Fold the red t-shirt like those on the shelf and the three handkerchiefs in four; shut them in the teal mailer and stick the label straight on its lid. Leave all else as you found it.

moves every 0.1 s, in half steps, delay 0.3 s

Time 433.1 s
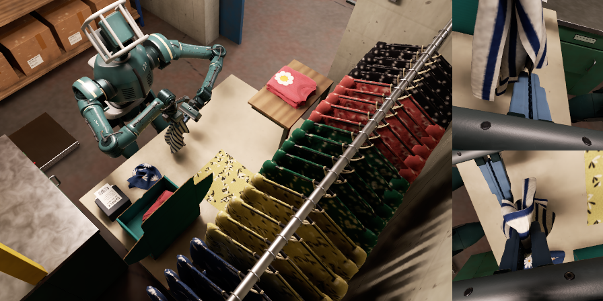C557 R453824488507599507576499435010e395789436 L451842498441542431424500565002e499817610

R492512491509500492500 L529464525514500488500
R493512492508500493500 L528462523514500488500
R495510491508500493500 L524460522514500488500
R493510492508500493500 L524458522514500488500
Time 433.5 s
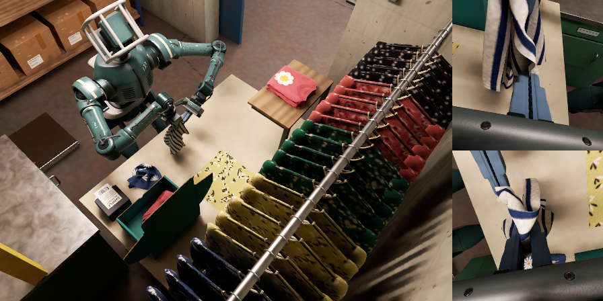C557 R451826486511599513576500435010e390793433 L457836503445551434423500564002e500809614

R493510492508500493515 L521462519513500491500
R496506495 L515476511
L505492503502500499500
hold
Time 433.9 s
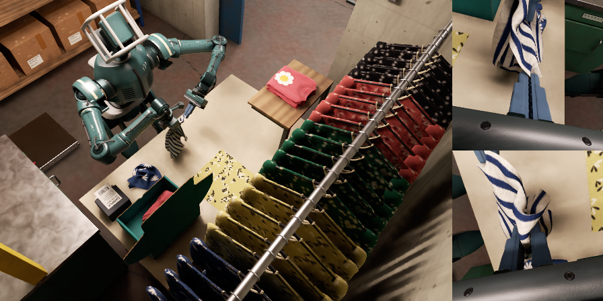C557 R450828485516597518576500435010e384797430 L462827508450563440423500564002e500803614

R500500500500500500515
hold
hold
hold
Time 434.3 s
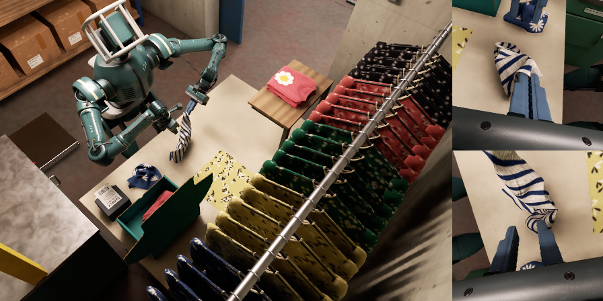C557 R450829484517597520576500435029e383797430 L464825508451564441423500564002e501802614

hold
hold
R497498497502500499500 L500496500
R488492484509500492500 L502478499503500497500
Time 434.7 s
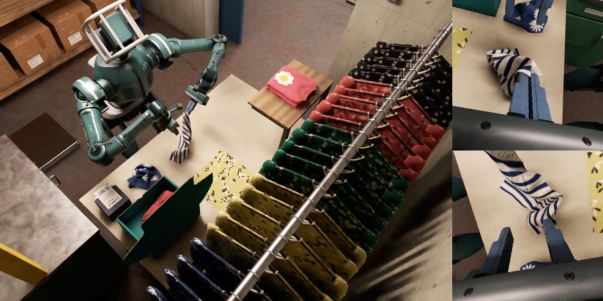C557 R450829484517597520576500435040e383797430 L464825508451564441423500564002e501802614

R478484471517500486500 L502458496508500493500
R471480467521500482500 L503448495509500492500e512470474
R473480468521498482495 L503446495509500492500e512468474
R476492473521498484500 L501446492508500493500e511472467
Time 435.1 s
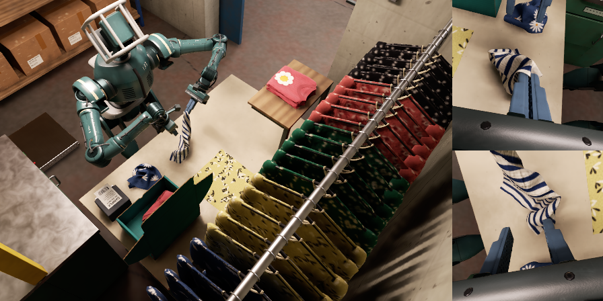C557 R447827481522594526576500435040e376799427 L464820508452567443423500564002e502800612

R478506474521500485500 L498444486506500495500e510470460
R478514474521500482500 L498444483506500495500
R479516476521500482495 L497446481506500495500
R480516477522498483500 L496446483506500495500
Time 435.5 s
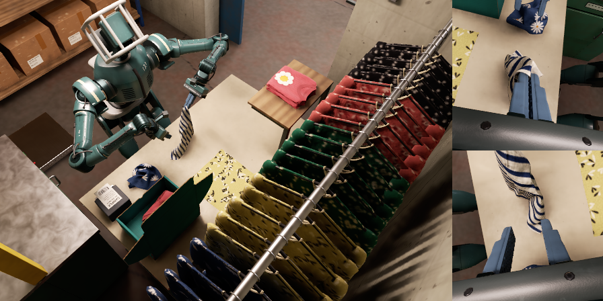C557 R442825475534585541576500435035e358804425 L464808506456573447424500565002e504793605

R482516479521498485500 L496444483506500495500
R486518483518500484500 L496444483505500496500
R494522490515500487500 L497444484505500496500
R498522494515500487500 L497444484506500495500e494456463
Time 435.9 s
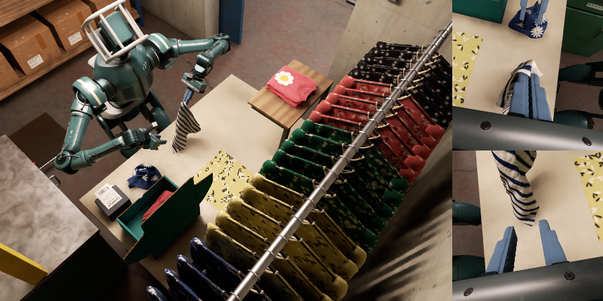C557 R437829469544572554577500436030e342810426 L463796502459577451424500565002e505786595

R496522495515500487500 L496444483506500495500e491452463
R495522494515500487500 L496444483506500495500
R495520494514500488500 L497448484505498496500
R497514497509500495500 L499470490
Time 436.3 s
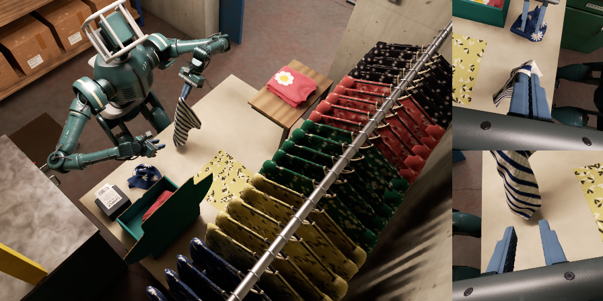C557 R436834468552560561576500435030e334813429 L462783499461580454424500565002e504777586

R500504500 L499490498502500499500
R501500502500500500500 L501500502
hold
hold
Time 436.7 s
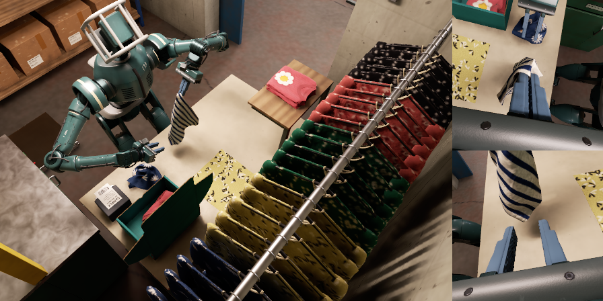C557 R435837467555553565576500435030e331815430 L462776497463582456424500564002e502772581

hold
hold
hold
hold
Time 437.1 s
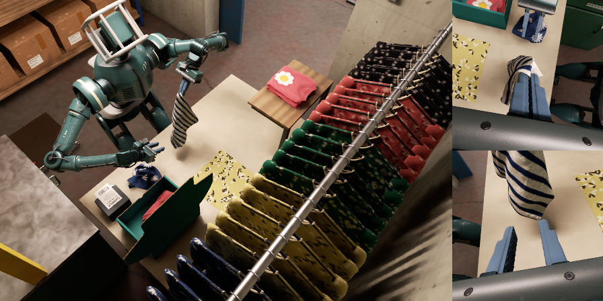C557 R435837467555553565576500435030e331815430 L462776497463582457424500565002e502772581

hold
hold
hold
hold
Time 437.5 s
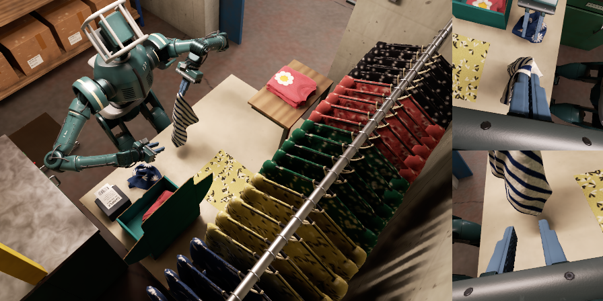C557 R435836467555553565576500435030e331815430 L462776497463582457424500565002e502772581

hold
hold
hold
hold
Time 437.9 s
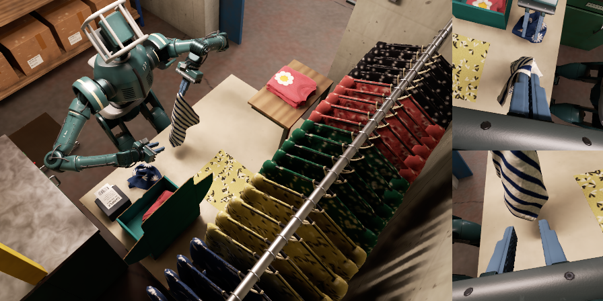C557 R435836467555553565576500435030e331815430 L462776497463582457424500565002e502772581

hold
hold
hold
hold
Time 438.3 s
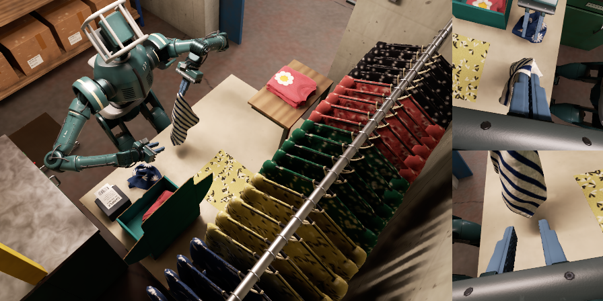C557 R435836467555553565576500435030e331815430 L462776497463582457424500565002e502772581

hold
hold
hold
hold
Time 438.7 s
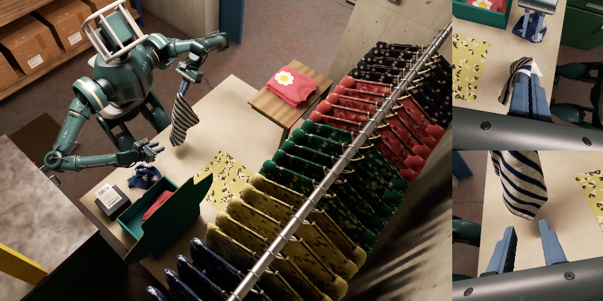C557 R435836467555553565576500435030e331815430 L462776497463582457424500565002e502772581

hold
hold
hold
hold
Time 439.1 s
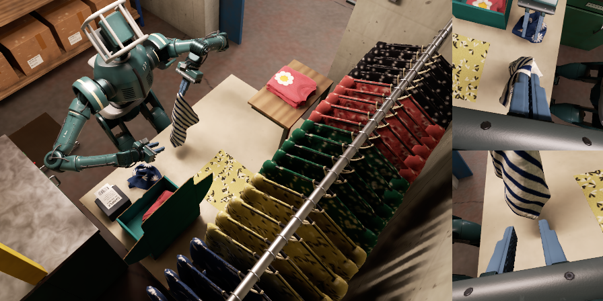C557 R435836467555553565576500435030e331815430 L462776497463582457424500565002e502772581

hold
hold
R497500503500502500500 L502500499505486503500
R494500505 L504500499511472506500
R492498507500504500500 L506500500514468507500
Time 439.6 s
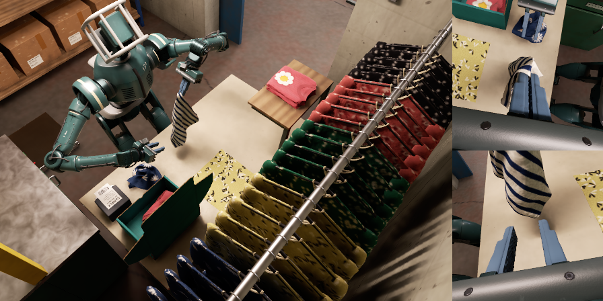C557 R435836467555553565576500435030e331815430 L462776497463582457424500565002e502772581

R492498507498504501500 L506500500515468505500
R492500507498504501500 L506500500515468505500
R494500505500504500500 L506500500514468507500
R492500507501504502500 L506500500514468507500e491478502
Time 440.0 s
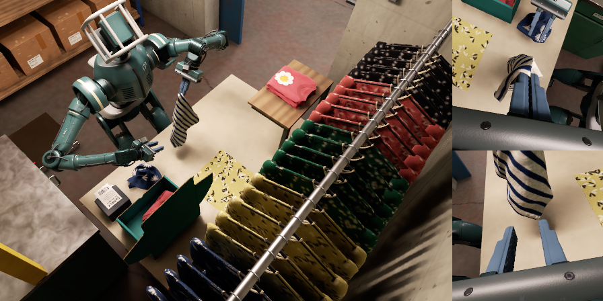C557 R434836468556554563575500433030e328814431 L463776497469585457411491546002e501769581

R491500505498504501500 L506500500515470505500
R493500504498504501500 L504498502514470504500
R494500505498504501500 L506500500512468505500
R492502507498504501500 L506500500514468507500
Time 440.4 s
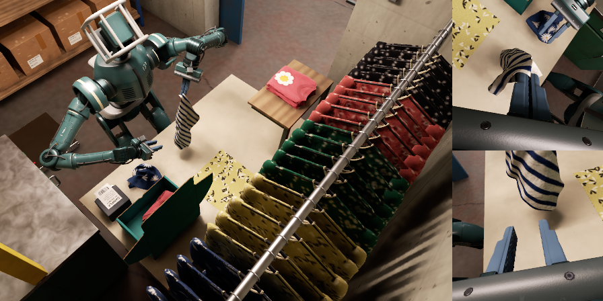C557 R432836469558554561572500431030e326812431 L464776497475588460404483522002e500764581

R492500507500504500500 L504500502514468507500
R495500507500504500500 L503500500512468505500
R495500507 L506500500510466505500
R495500507498502501500 L506500500508466503500
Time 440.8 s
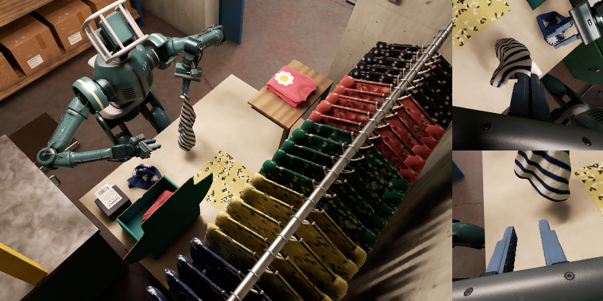C557 R431836471559555559570500429030e324811432 L465776497480591464403478496002e498761580

R498500507497504500500 L506500500507466502500e490480504
R497500508 L506500500507466502500
R495500507 L506498500507466502500
R498500507499502498500 L504500499507466502500
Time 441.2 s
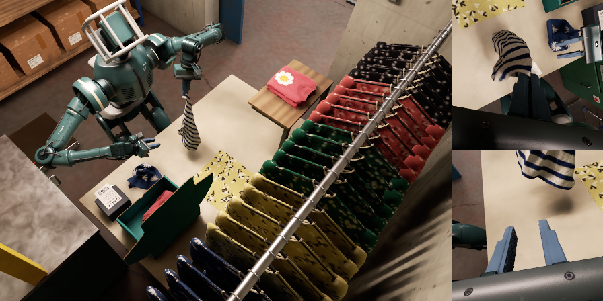C557 R430836472561556557568500427030e322810432 L466776497487593466408476470002e496757580

R498500507 L504500499505466503500
R495500507498502501500 L506500500505464503500
R497500505498502501500 L506500500507464502500
R498500507499502498500 L504500502507466502500e487480498
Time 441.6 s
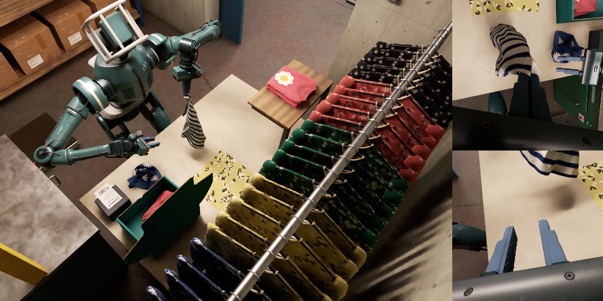C557 R429836474562556555568498426030e321809433 L467776497493595469420476446002e495754579

R497500508499504498500 L504500502507466502500
R497500508 L504500502505466503500
R498500507500504500500 L506500500505466503500
R500500506500506500500 L506500500505466503500
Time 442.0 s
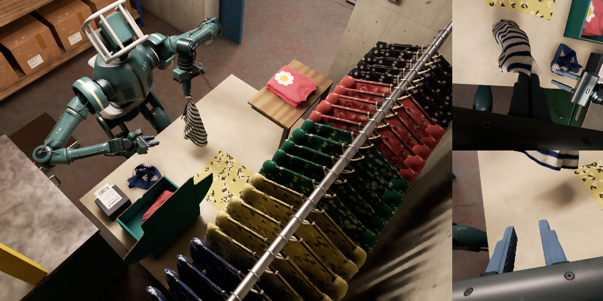C557 R428836475563557553566497425030e320808433 L468776497500596473438479425002e492750579

R498500504502508499500 L504500499503466503500
R498500504503510497500 L504498499501464502500
R500502506503512497500 L506498500501464502500e489484502
R501500504502510499500 L504500502501466502500
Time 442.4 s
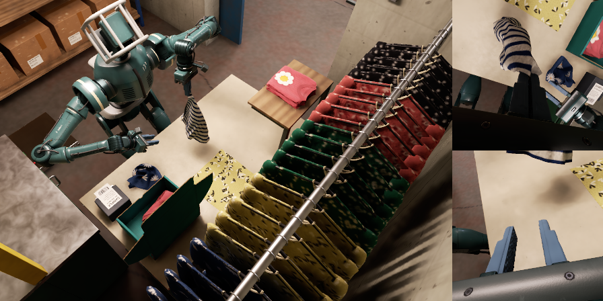C557 R428836477565556551563497422030e319807433 L469776497504597477460480411002e490748577

R500500503502510499500 L504500502501466504500
R500500503503510497500 L504500499501464504500
R500500506503510497500 L504500499503464503500
R500500506503510497500 L503500500501466502500
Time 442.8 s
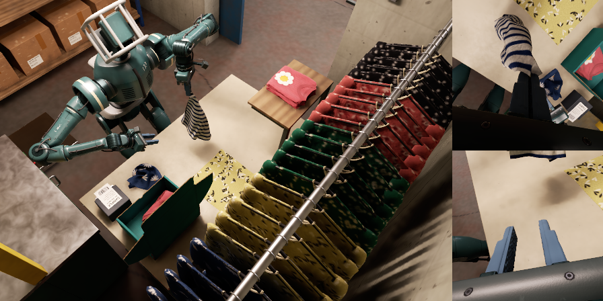C557 R428836478570554546556498417030e317806434 L471776497508598479486481403002e488745577

R501500504503510497500 L504500502501466502500
R501500502503510497500 L504500502503466503500e487484498
R501502502502508499500 L504500502503464503500
R500502500502506499500 L504500502501464502500
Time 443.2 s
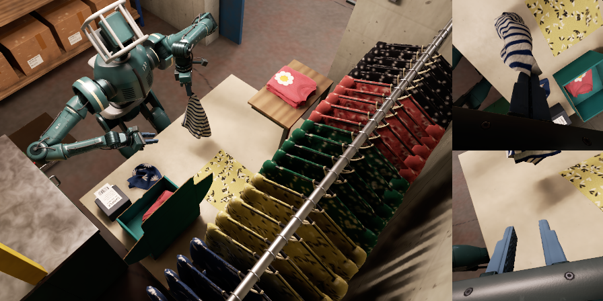C557 R428836479575552542549499413030e315805435 L471776497511598483513482402002e486743576

R500500500 L506500500501468502500
L503500500501480502500
hold
hold
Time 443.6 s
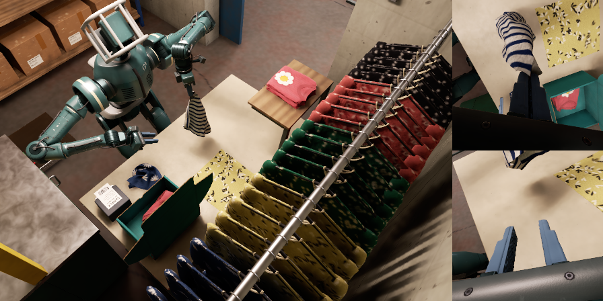C557 R428836479577551539545500411030e314804435 L473776498513598488538484409002e484740575

hold
hold
hold
hold
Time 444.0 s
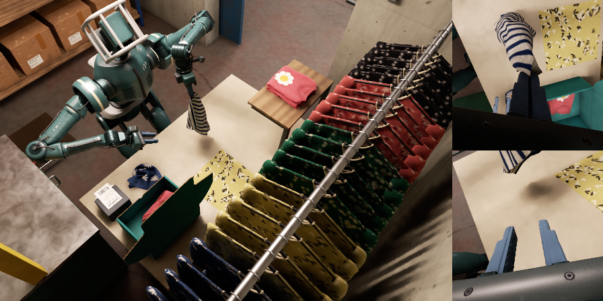C557 R428836479577551539545500411030e314804435 L472776498513599489541484410002e484740575

hold
hold
hold
hold
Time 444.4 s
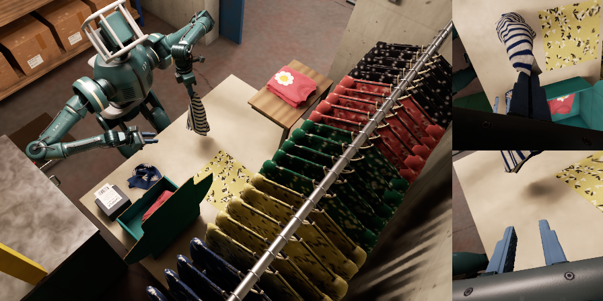C557 R428836479577551539545499411030e314804435 L472776498513599489541484410002e484740575

hold
hold
hold
hold
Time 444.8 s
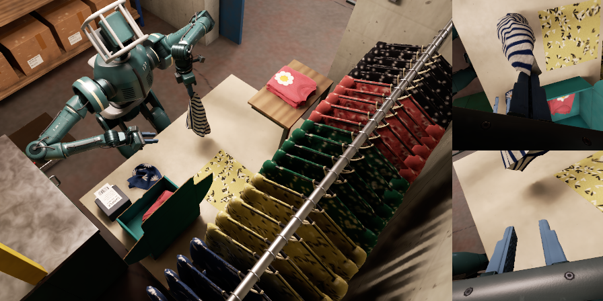C557 R428836479577551539545499411030e314804435 L472776498513599489541484410002e484740575

hold
hold
hold
hold
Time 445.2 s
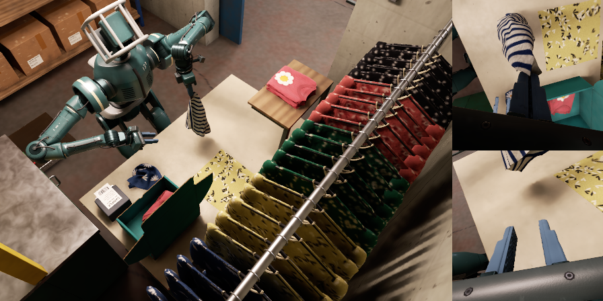C557 R428836479577551539545499411030e314804435 L472776498513599489541484410002e484740575

hold
hold
hold
hold
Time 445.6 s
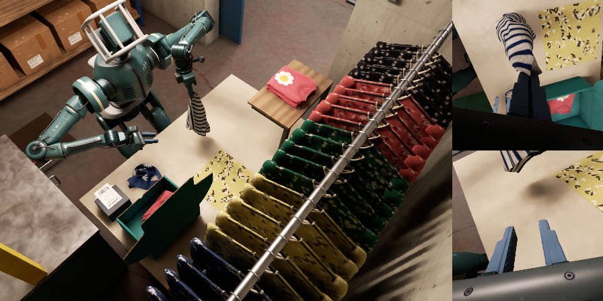C557 R428836479577551539545499411030e314804435 L472776498513599489541484410002e484740575

R504500499500494500505 L499500498500512500500
R509498498500488500500 L496500495500526500500
R511496498499486498500 L498500494500532500500
R510496499499486498500 L499500496500532500500
R509496498499486498500 L497498497500530500500
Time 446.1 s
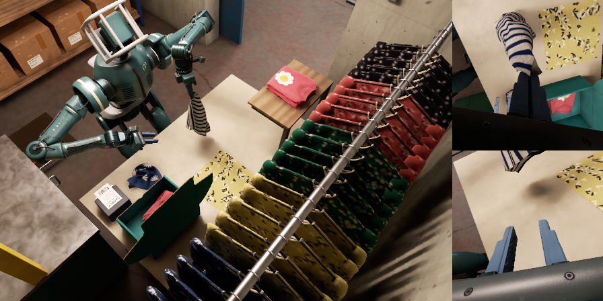C557 R429836479576551541548499412035e316805435 L472776497512598488535484408002e484741575

R510496496499486498500 L496500495500530500500
R510496496499486498500e519506491 L496500495500530500500e503506500
R510496496499486498500 L497500497500530500500
R509496498499488498500 L497498497500532500500
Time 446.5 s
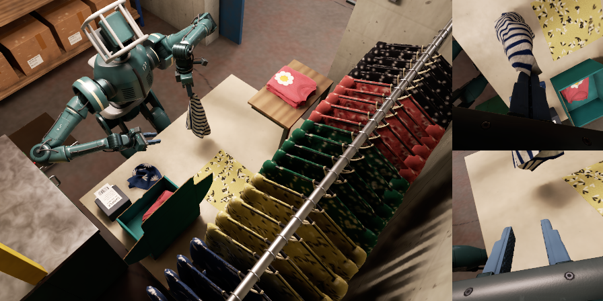C557 R431835478572550549557498418035e319809433 L472776496509598485512484402002e486743574

R509496498499488498500 L496500495500532500500
R510496496499486498500 L496500495500530500500
R510496496499486498500 L496500495500530500500
R511494498499488498500 L497500497500530500500
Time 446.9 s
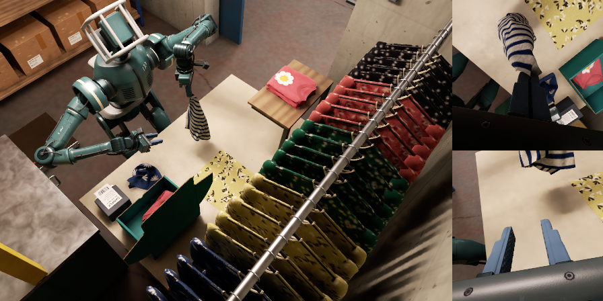C557 R433835478567550555565497424035e324810432 L471776495505598483488484402002e487745574

R511494501500492500500 L497500497502530499500
R511492501501496502500 L496500495502532499500
R511492501501498502500 L496500495500532500500e502504496
R513492502503498500500 L496500495500530500500
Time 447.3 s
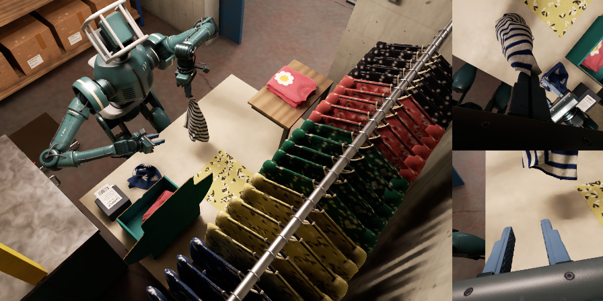C557 R435833477562550561572495431035e329813431 L470776495501598483466484407002e489748572

R514492504503498500500 L496500495500530500500
R514490501503498500500 L496500495500530500500
R514492501501498502500 L497500497500530500500
R514490504501498502500 L497500497500532500500
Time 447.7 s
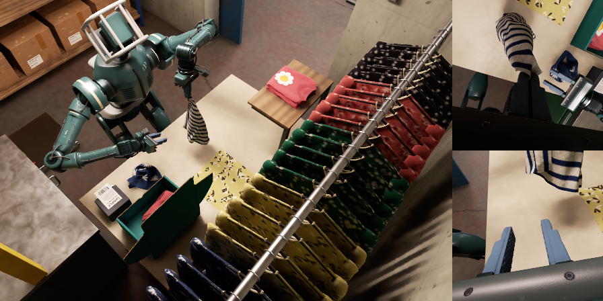C557 R438832478560549563574497433035e333815430 L469776494498599483445485418002e489749571

R513492502503498500500 L496500495500532500500
R513492502503498500500 L496500495500530500500
R513490502503498500500 L496500495500530500500
R514490501 L497500497500530500500
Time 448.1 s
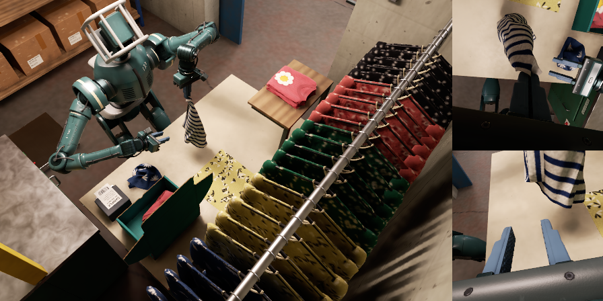C557 R441830478558549565575499434035e337816429 L469776493494598484427484434002e490751569

R513492502500498500500 L497500497500528500500
R507496502500498500500 L497500497500518500500
hold
hold
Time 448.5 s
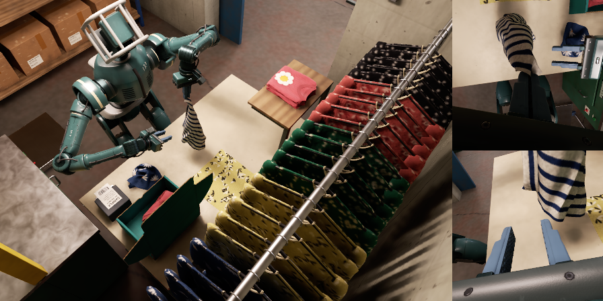C557 R444828478558548567576500435035e341817428 L468776492490598486414484452002e491753566

hold
hold
hold
hold
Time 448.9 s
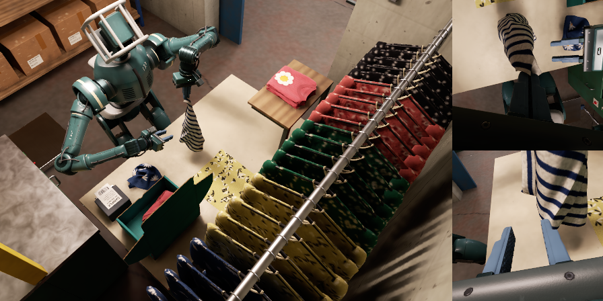C557 R445828479557547567576500435035e341817428 L467776492489598486411484457002e491753566

hold
hold
hold
hold
